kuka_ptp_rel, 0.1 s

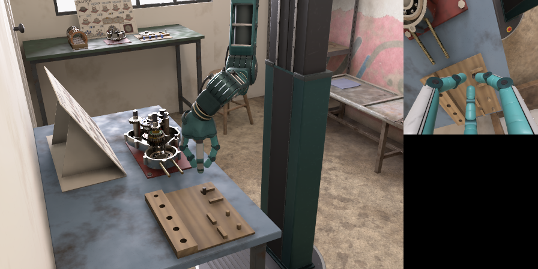R joints -51 6 99 -42 -110 -88, 330 199 889, 0 0 -100, -59 80 0, 21, tips 0 -19 152, 16 10 152, -16 9 153. Torso joints 790. Base. Camera 714 1111 1451, -36 -83 -43, -91 41 -3

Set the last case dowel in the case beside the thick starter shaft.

PTP_REL {A1 -0.40, A2 0.64, A3 -2.08, A4 0.39, A5 0.35, A6 2.20}
GRIP(21.0)
